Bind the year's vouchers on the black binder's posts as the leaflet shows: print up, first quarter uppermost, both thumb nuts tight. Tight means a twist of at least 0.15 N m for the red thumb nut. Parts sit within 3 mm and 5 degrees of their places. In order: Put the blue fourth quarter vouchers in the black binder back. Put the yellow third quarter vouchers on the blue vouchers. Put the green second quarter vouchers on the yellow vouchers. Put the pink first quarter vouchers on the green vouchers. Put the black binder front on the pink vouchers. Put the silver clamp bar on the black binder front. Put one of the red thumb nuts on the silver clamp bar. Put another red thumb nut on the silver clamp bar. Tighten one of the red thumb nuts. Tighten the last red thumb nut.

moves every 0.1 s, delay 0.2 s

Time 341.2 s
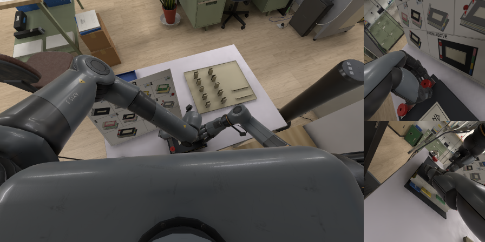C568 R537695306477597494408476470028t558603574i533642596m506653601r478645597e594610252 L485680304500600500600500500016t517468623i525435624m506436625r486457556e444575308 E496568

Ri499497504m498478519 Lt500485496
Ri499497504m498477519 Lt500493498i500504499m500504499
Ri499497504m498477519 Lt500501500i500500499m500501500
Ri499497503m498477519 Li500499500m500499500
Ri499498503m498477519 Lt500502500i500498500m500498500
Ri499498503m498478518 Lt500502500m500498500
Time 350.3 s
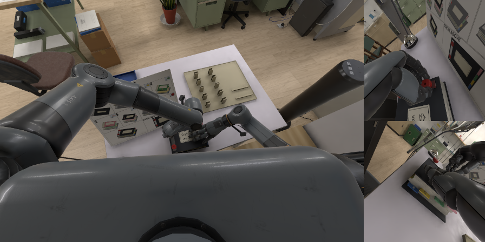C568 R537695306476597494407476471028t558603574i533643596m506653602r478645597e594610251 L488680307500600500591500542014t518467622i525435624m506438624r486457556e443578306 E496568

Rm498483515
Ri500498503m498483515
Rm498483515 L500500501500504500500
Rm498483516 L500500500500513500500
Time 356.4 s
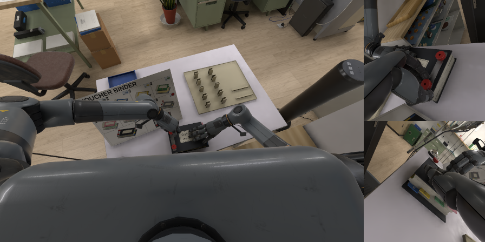C568 R537695306476597494407476471028t558603574i533643596m506653601r478645597e594610251 L486680307500600500408500538024t517473624i525433625m506432625r487460567e400582284 E496568

Rm498483516 Lt500495499m500501499
Rm497485514 Lt501490497i499507498m500505498r500500499
Rm497484515 Lt502480493i499514496m500510495r500500497
Rm497485514 Lt502480493i499515496m500512495
Ri499497504m497485514 Lr500500497
Rm497485514 Lr500500497
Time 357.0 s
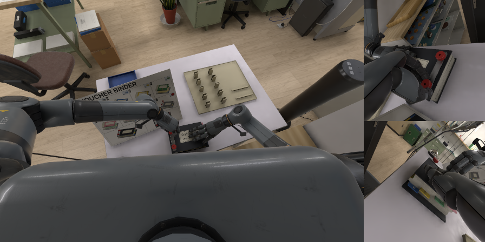C568 R537695306476597494407476471028t558603574i533643596m506653601r478645597e594610251 L486680307500600500408500538017t517468623i525435625m506436625r487460566e400582284 E496568

Rm497484515 Lr500500497
Ri499498503m497484515 Lt504478492i499515495m500512495r500500497
Ri499497503m497484515 Lt504475490i499516494m500513494r500500497
Ri499496504m497484515 L499500500500501500500t504472489i499518494m500514494
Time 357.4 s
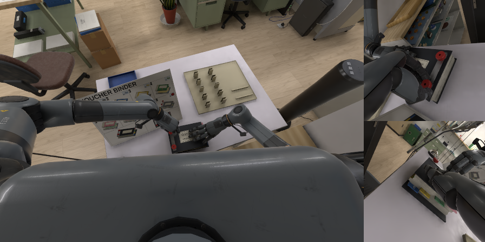C568 R537695306476597494407476471028t558603574i533643597m506653601r478645597e594610251 L486680307500600500408500538016t516468623i525435625m506437625r487459562e400582284 E496568

Ri499495505m497484515 L499500501500513500500r500499497
Ri499497503m497484514 L500500501500527500500
Rm497484514 L500500501500535500500
Rm497484514 L500500501499536500500r500499499
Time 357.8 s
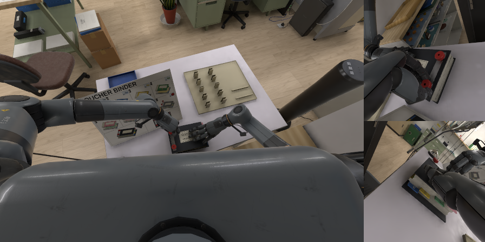C568 R537695306476597494407476471028t558603574i533642597m506653601r478645597e594610251 L486680307500600500411500545015t516468623i525435625m506437624r487459559e401582286 E496568

Rm497484514 L500500500499524500500
Rm497484515
Rm497483515 L498500499500502501500t498474488i498519493m500510495r500499499
Rm498483516
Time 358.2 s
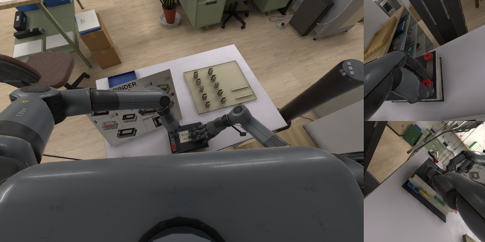C568 R537695306476597494407476471028t558603574i533643596m506653601r478645597e593610251 L486680307501600500440500580013t522467623i525435625m506440624r487458557e411583292 E496568

Rm498483516 Lt497474489
Rm498482516 L499500499500504500500
Rm497483516 L499500499500515500500t496474489e512497509
Rm497483516 L499500500500523500500
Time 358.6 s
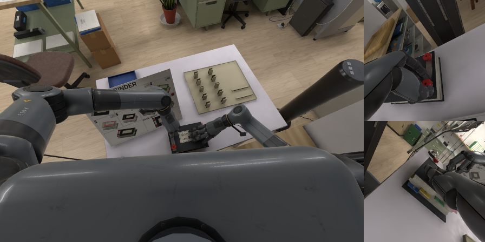C568 R537695306477597494407476471028t558603574i533643596m506653601r478645597e593610251 L486680308500600500441500581013t522467623i525435625m506440624r486457556e411583293 E496568

Rm497483516 L499500500500517500500
Rm497483516
Rm497482516 Lt495474489m500509496
Rm497482516
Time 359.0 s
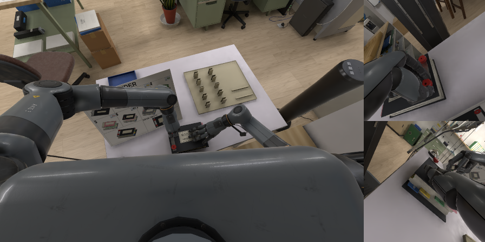C568 R537695306477597494407476471028t558603574i533643596m506653601r478645597e593610251 L486680307500600500462500592013t521467623i525435625m506440624r486457556e417583296 E496568

Rm497482516 L499500500500504500500
Rm497482516 L499500500500515500500
Rm497483516 L499500500500524500500
Rm497483516 L499500500500517500500
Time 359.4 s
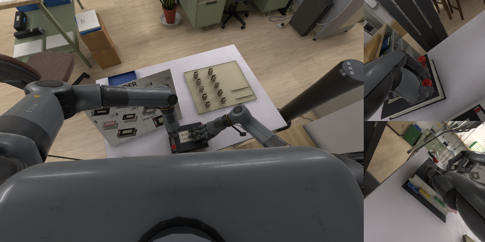C568 R537695306477597494407476471028t558603574i533643596m506653601r478645597e594610251 L487680308500600500465500594013t520467623i525435625m506439624r486457556e418583296 E496568

Ri499497504m497483516 Lt495474489
Rm497482516
Rm497482516
Ri499497503m497482516 L499500500500504501500
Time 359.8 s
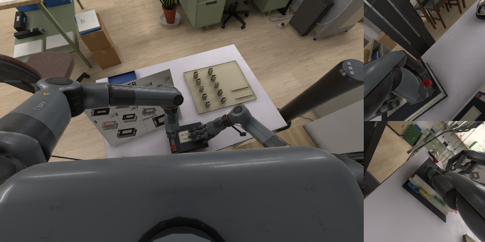C568 R537695306477597494407476471028t558603574i533643596m506653601r478645597e593610251 L486680308500600500486500599013t519467623i525435625m506440624r486457556e422583298 E496568

Ri499497503m497482516 L499500500500516500500
Rm497482516 L499500500500524500500
Rm497482516 L499500500500517500500e513496506
Rm497482516
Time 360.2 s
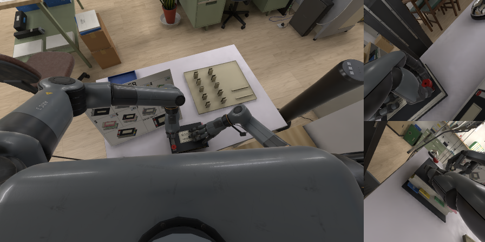C568 R537695306476597494407476471028t558603574i533643597m506653601r478645597e594610251 L487680308501600500496500600014t517467623i525435625m506439624r486457556e425583299 E496568

Rm497482516
Rm497482516
Rm497482516 L499500500501504501500
Rm497483516 L499500500501516500500
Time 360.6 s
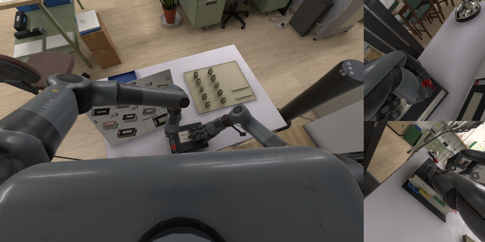C568 R537695306476597494407476471028t558603574i533643597m506653601r478645597e593610251 L487680308501600499510501599014t517467623i525435625m506439624r486457556e428582301 E496568

Rm497483516 L499500500500525500500
Rm497483516 L499500501500517500500
Rm497482516 L499500501500506500500
Rm497483516
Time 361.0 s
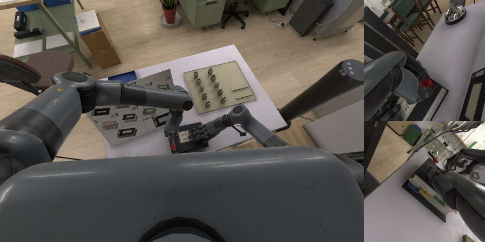C568 R537696306476597494407476471028t558603574i533643596m506653601r478645597e593610251 L487680307500600500529500596014t517467623i525435625m506439624r486457556e432582302 E496568

Rm497483516
Ri499497503m497482516 Lt497481493i499514495m500507497
Ri499497503m497483515 Lt499494498i500504499m500502499
Rm497483515 Lt500501500i500499500m500499500
Rm497482515 Lt499501500i500499500m500498500
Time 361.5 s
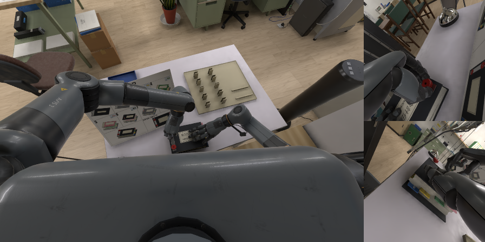C568 R537696306476597494407476471028t558603574i533643596m506653601r478645597e593610251 L487680307500600499534500594014t518467623i525434625m506439624r486457556e433582302 E496568

Ri499497504m497482516 Lt499502500i500499500m500498500
Ri499497504m497482516 L498501501t499502500i500498500m500497500
Ri499497504m497482516 Lt499506500i501495500m500493500r500501502
Rm497482516 Lt499511500i501493499m500488500r500502506
Rm497482516 Lt499508500i500496499m500488500r500503507
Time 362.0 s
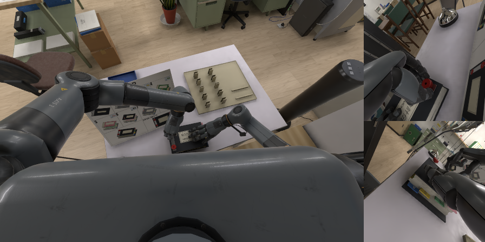C568 R537696306477597494407476471028t558603574i533643596m506653601r478645597e593610251 L487680307500600499535500594019t518470624i525432625m506437624r486457556e433582302 E496568

Ri499497503m497482516 Lm500494500r500502507
Rm497482517 Lm500499500r500501505
Ri499497503m497482517 Lm500502500
Ri499497503m497482517 Lr500500502
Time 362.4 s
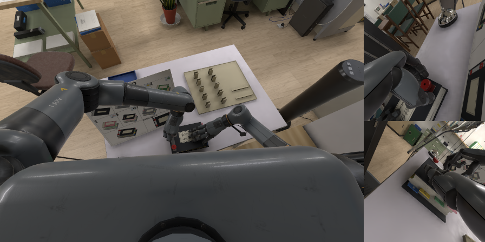C568 R537695306477597494407476471028t558603574i533643597m506653601r478645597e594610251 L487680308500600500535500594037t517479624i526426625m506425624r487460563e433582302 E496568

Ri499497503m497482516
Rm497482516
Rm497482516
Ri499497504m497482516
Ri499497504m497482516
Ri499497503m497482516
Ri499497503m497482515
Ri499498503m497482515
Ri499498503m497483515 L500500501
Rm497482516
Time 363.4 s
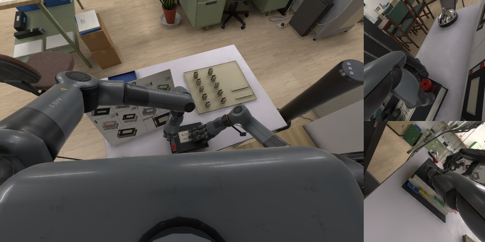C568 R537695306476597494407476471027t558603574i533642597m506653602r478645597e594610251 L487680308500600500534500594037t517480624i526426624m506427624r487460566e433582302 E496568

Ri499498502m497482516
Rm497482516
Rm497482516
Rm497482516
Ri499497503m497482516 Lt500495500i500504500m500505500
Ri499497503m497482517 L500499500
Ri499497503m497482517 Li500504500
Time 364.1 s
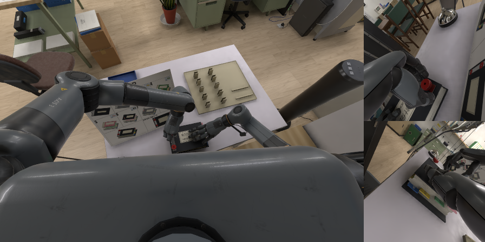C568 R537696306477597494407476471028t558603574i533643596m506653601r478645597e594610251 L487680308500600500534500594037t517480624i526426624m506427624r487460566e433582302 E496568

Rm497482517 L499500501t500496500i500504500m500505500
Rm497482516 Lt500496500i500504500m500505500
Rm497482516 Lt500496500i500504500
Rm497482516 Lt500496500i500504500m500499500
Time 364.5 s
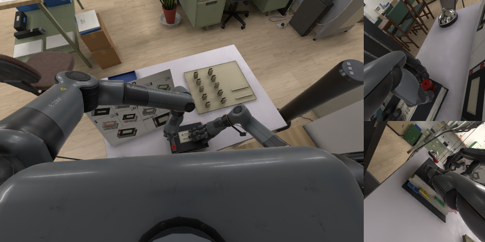C568 R537695306476597494407476471028t558603574i533643596m506653601r478645597e594610251 L487680308500600500534500594027t517475624i526431624m506432624r487460566e433582302 E496568

Ri499498503m497482516 Lt500496500i500505500m500499500
Rm497482516 Lt500496500i500499500
Rm497482516 Lt500500499i500501500m500501500
Ri499498502m497482516 Lt501489497i499507498m500506498r500499499
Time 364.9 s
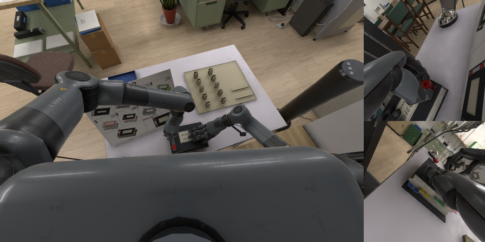C568 R537695306476597494407476471028t558603574i533643597m506653602r478645597e594610252 L487680308500600500534500594020t517470624i525434625m506433625r487460566e433582302 E496568

Ri499499501m497482516 Lt502479493i499514496m500511496r500500497
Ri499499501m497483515 Lt502480493i499513496
Ri499498502m497483515 Lr500500497
Ri499498502m497482515 Lt502482494r500500497
Rm497482516 Lm500510496r500500497
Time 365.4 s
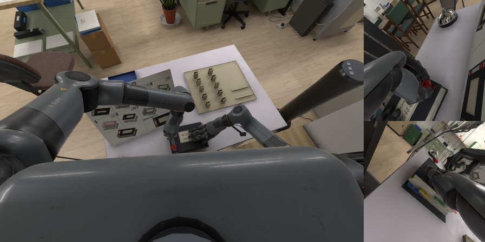C568 R537695306476597494407476471028t558603574i533643596m506653602r478645597e594610251 L487680308500600500534500594016t517467623i525436625m506435624r487460564e433582302 E496568

Rm497482516 Lr500500497
Ri499498503m497482516
Ri499498503m497482516 Lr500499497
Rm497482516
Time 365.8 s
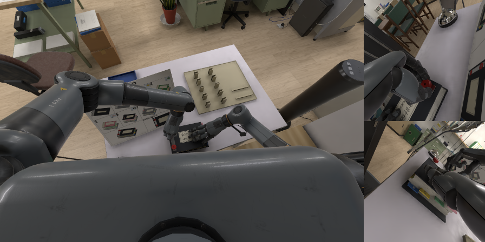C568 R537696306477597494407476471028t558603574i533643596m506653601r478645597e594610251 L487680308500600500534500594016t517467623i525436625m506435624r487460561e433582302 E496568

Ri499498502m497482516 L501500501500508500500
Ri499497502m497482516 L501500501500519500500r500499499
Ri499498502m497482516 L501500500500526500500t501480493i499513496r500499499
Ri499498502m497482516 L501500500500527500500t500477492i499514496m500510496e515494506
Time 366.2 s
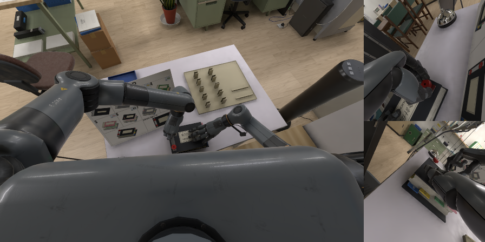C568 R537695306477597494407476471028t558603574i533643597m506653601r478645597e594610251 L487680308500600500539500592016t517467623i525435625m506435624r487459558e434582302 E496568

Ri499497503m497482517 L500500501500520500500t500474490i499516495m500511496r500499499
Ri499498503m497482517 L499500501500509500500t500473489i499518494
Ri499497503m497482517 Lt501474489m500509496
Ri499497504m497482517 Li498519493
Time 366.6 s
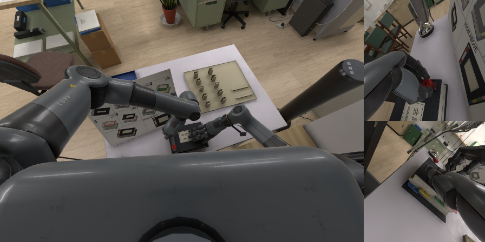C568 R537695306477597494407476471028t558603574i533643596m506653601r478645597e593610251 L487680307500600500568500573014t518467623i525434625m506438624r487458557e439580305 E496568

Ri499497503m497482516
Rm497483516 L499500502500511500500
Ri499497503m497483516 L499500502501527500500
Rm497483516 L499500502501536500500
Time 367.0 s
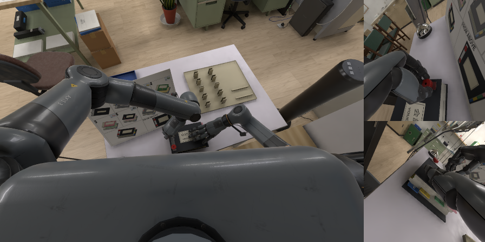C568 R537695306476597494407476471028t558603574i533643596m506653601r478645597e594610251 L487680307500600499571500570014t518467623i525434625m506439624r486457556e439580305 E496568

Ri499497503m497483515 L499500501500539500500
Ri499497504m497482516 L499500502500529500500t498475489
Ri499497504m497482516 L498500503500513500500
Ri499497504m497482516 L498500503t493476489i498520493m500505497
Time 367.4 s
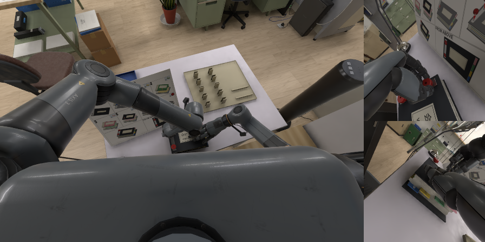C568 R537695306477597494407476471028t558603574i533642596m506653601r478645597e593610252 L487680307500600499596500526012t523466623i525433625m506441623r486457556e444577306 E496568

Ri499497503m497482516
Ri499497503m497482516 L498500503501501501500t495477490i499519494m500505498
Rm497482515 Lt496489496i499510497m500502499
Ri499498503m497482515 Lt501500500i500499500m500499500
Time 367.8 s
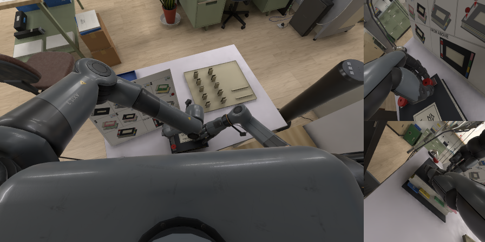C568 R537695306476597494407476471028t558603574i533642597m506653601r478645597e594610251 L488680307500600499598500521012t523466623i525433625m506441623r486457556e445577306 E496568

Ri499498503m497483515 Lt500501500
Ri499498503m497482516 Lt499501500i500499500m500498500
Ri499498502m497481516 Lt498502500i500498500m500497500
Ri499497503m497481517 Lt499503500i500497500m500495500
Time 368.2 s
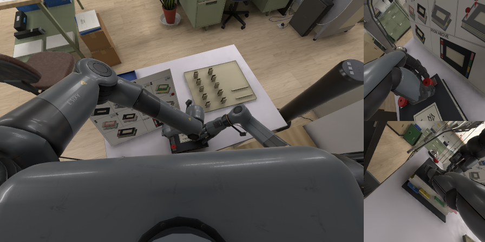C568 R537695306477597494407476471028t558603574i533643597m506653601r478645597e594610252 L488680307500600500598500520016t524468623i525431625m506441623r486457556e445577307 E496568

Ri499497503m497481517 Lt496511500i501492499m500487501r500501504
Rm497481517 Lt495512501i501495500m500485502r500502506
Rm497481517 Lt495508501i500498500m500486502r500502507
Rm497482517 Li500502500m500496501r500501506
Rm497482517 Lt498500500m500501500r500501504
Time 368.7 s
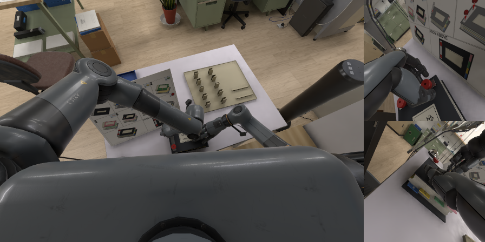C568 R537695306477597494407476471028t558603574i533643597m506653601r478645597e594610251 L487680307500600500598500520033t521476623i526425625m506430624r487458560e445577306 E496568

Rm497482517 Lr500500503
Rm497481517 Lm500502500
Rm497482516
Rm497483516
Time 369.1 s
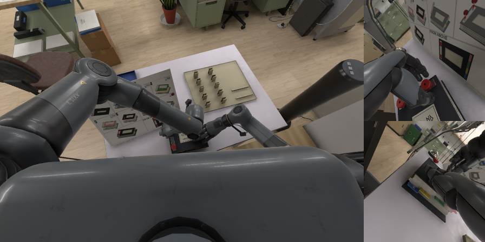C568 R537695306477597494407476471028t558603574i533643596m506653601r478645597e594610251 L487680307500600500598500520036t517479624i526427625m506426624r487460566e445577306 E496568

Rm497482516
Ri499498502m497482516
Ri499498502m497483516 L500500501500487500500
Ri499498503m497482516 L500501501500466500500e491506496
Ri499498503m497482516 L499501502500453500500
Ri499497503m497482516 L499500502500450500500
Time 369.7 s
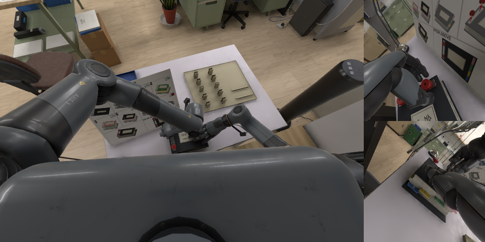C568 R537695306477597494407476471028t558603574i533643596m506653601r478645597e594610251 L487680307500600500594500535036t517479624i526427625m506427625r487459566e444577306 E496568

Ri499497503m497482516 L499500501500463500500
Ri499497502m497482516 L499500501499484499500
Ri499498502m497482516
Ri499498502m497482515 L500501500500500500500
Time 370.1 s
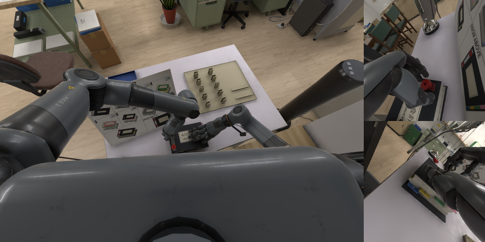C568 R537695306476597494407476471028t558603574i533643596m506653601r478645597e594610251 L487680307500600500557500582036t517479624i526427625m506427625r487459566e438581303 E496568

Ri499498503m497482515
Ri499498503m497482516 Lm500501500
Ri499497504m497481516 Lt500495500i500505500m500505500
Ri499497503m497481517
Ri499497503m497481517 Li500505500m500505500
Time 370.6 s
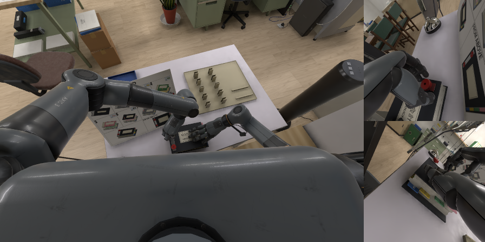C568 R537695306477597494407476471028t558603574i533643596m506653601r478645597e594610251 L487680308500600500556500583036t517479624i526427625m506427625r487459566e437581303 E496568

Ri499497503m497482517 Lt500496500i500505500m500505500
Ri499498503m497481517 Lt500496500i500505500m500505500
Ri499497503m497481517 Li500505500m500505500
Ri499497503m497481517 Lt500496500i500500499m500505500
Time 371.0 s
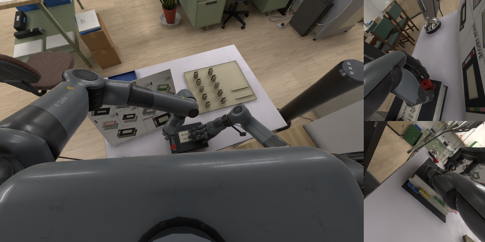C568 R537695306477597494407476471028t558603574i533643596m506653601r478645597e594610251 L487680308500600500556500583025t517474624i525432625m506433625r487459566e437581303 E496568

Ri499497503m497481517 Lt500496500m500500499
Ri499497504m497481517 Lt500499500i500502500m500501500
Ri499497504m497481517 Lt501489496i499509498m500507497r500500499
Ri499497504m497481517 L500500501t502479492i499514496m500513495r500500497
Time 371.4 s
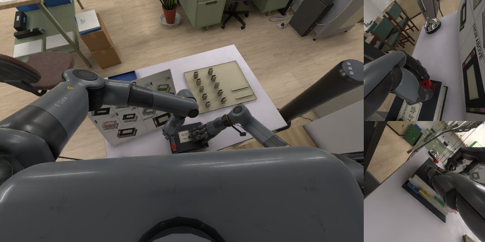C568 R537695306477597494407476471028t558603574i533642596m506653601r478645597e594610252 L487680308500600500556500583019t517471624i525434624m506436625r487459566e437581303 E496568

Ri499497503m497481517 Lt503472489i499517495m500516493
Ri499497503m497481517 Lr500500497
Ri499497503m497481517 Lr500500497
Ri499498503m497482516
Ri499498503m497482516 Lr500500497
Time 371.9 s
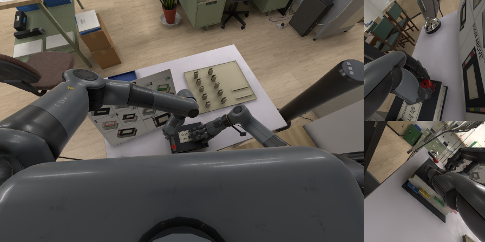C568 R537695306477597494407476471028t558603574i533642597m506653601r478645597e594610251 L487680308500600500556500583015t516468623i525436625m506438624r487459563e437581303 E496568

Ri499498503m497482516
Ri499499502m497481517 Lt505474489i499516494r500500497
Ri499498502m497481517 L500500501500509500500
Ri499498502m497481517 L500500501500522500500
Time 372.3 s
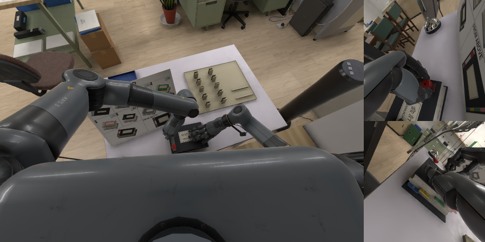C568 R537695306477597494407476471028t558603574i533643597m506653601r478645597e594610251 L487680308500600500556500583015t516468623i525436625m506438624r487459560e437581303 E496568

Ri499497503m497482516 L500500501500521500500m500513494r500499498e510494504
Ri499499501m497482516 L500500502500510500500
Ri499499501m497482516
Ri499499500m497482516 Lt501475490i499518494r500498499
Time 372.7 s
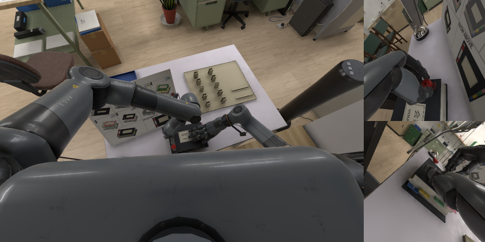C568 R537695306476597494407476471027t558603574i533642598m506652602r478645597e593610252 L487680307500600500574500567014t519468623i525435625m506439624r487459557e440580304 E496568

Ri499499500m497482516
Ri499499500m497483515 L499500502500507500500
Ri499499499m497483515 L499500502500517500500
Ri499499499m497483515 L500500502500517500500
Ri499500498m497483515 Lt499475490m500510495
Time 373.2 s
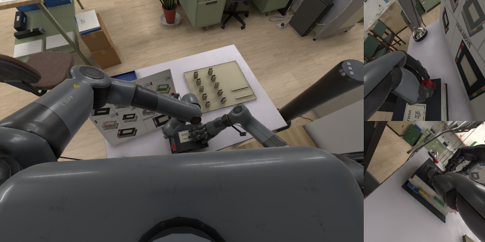C568 R537695306476597494407476471027t558603574i533642598m506652602r478645597e594610252 L487680307500600499577500563014t520468623i525435625m506440624r486457556e441580305 E496568

Ri499501497m497483515 L499500502
Ri499502496m497483515
Ri500502495m497483515 L499500502501501500500
Ri500503494m497483515 L499500502501507500500t497475490
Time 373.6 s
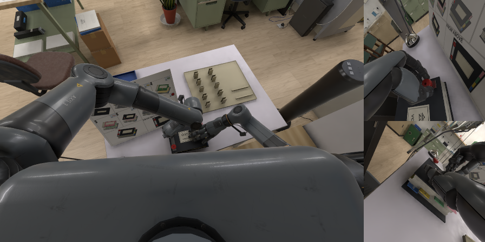C568 R537695306476597494407476471028t558603574i533642597m506653602r478645597e594610252 L487680307500600499586500551013t521467623i525435625m506440624r486457556e442579305 E496568

Ri500503494m497483516 L499500502500517500500
Ri500500499m497482516 L499500502500517500500
Ri500498503m497482516 L499500502500509500500
Ri499496506m497482517 Lt496476490m500508496
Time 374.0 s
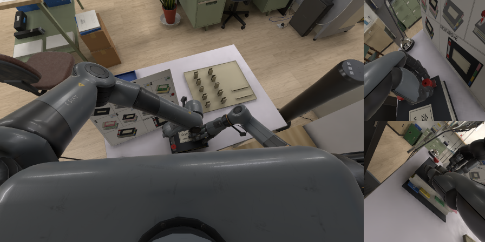C568 R537696306477597494407476471030t558603574i534646591m506654600r478645596e594610252 L487680307500600500593500538013t521467623i525435625m506441623r486457556e443579305 E496568

Ri500498504m497481517
Rm497481517 Lt497477491
Ri500500501m497481517 Lt497489496i499509497m500504498
Ri500499502m497481517 Lt500501500i500500501m500499500
